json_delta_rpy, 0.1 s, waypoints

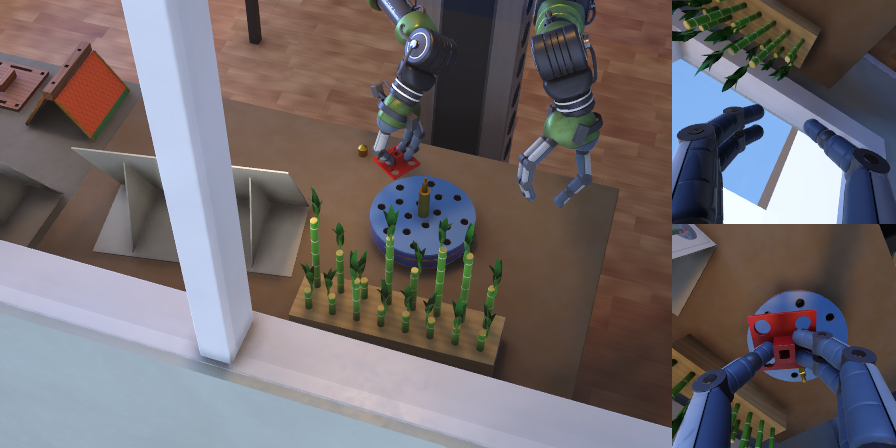R 399 7 195, 0 -1 -100, -87 50 -1, 17, tips 0 -17 145, 12 17 146, -12 17 146. L 561 325 380, 55 -12 -83, -34 87 -35, 40, tips 0 29 145, 12 -28 147, -12 -28 147. Base. Camera 1700 464 1602, -59 -27 -76, -39 92 -2

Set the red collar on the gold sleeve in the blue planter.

{"right": {"position": {"x": 13.4, "y": 60.1, "z": 16.0}, "rotation": {"roll": 0.2, "pitch": 0.3, "yaw": 14.6}, "grip": 0.02, "thumb": {"thumb_x": 0.0, "thumb_y": 2.8, "thumb_z": -0.8}, "index": {"index_x": 0.0, "index_y": -2.9, "index_z": -0.9}, "middle": {"middle_x": 0.0, "middle_y": -1.8, "middle_z": 0.0}}, "left": {"thumb": {"thumb_x": 0.0, "thumb_y": 0.3, "thumb_z": 0.1}, "index": {"index_x": 0.0, "index_y": 0.7, "index_z": -0.5}, "middle": {"middle_x": 0.0, "middle_y": 0.7, "middle_z": -0.5}}, "base": {"forward": 0.2, "left": 0.1, "turn_left": 0.0}}
